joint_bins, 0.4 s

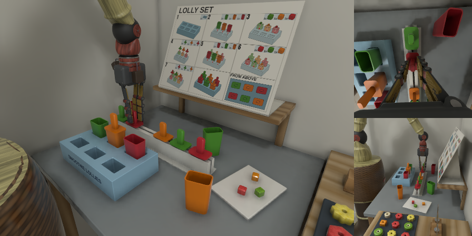R joints -8 14 39 94 0 33 104, 546 74 90, 0 -1 -100, 99 -10 0, 24. Torso joints 244. Camera 74 -431 394, 75 51 -42, 57 -82 1

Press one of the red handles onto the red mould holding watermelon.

128 130 129 127 128 126 128 46 128
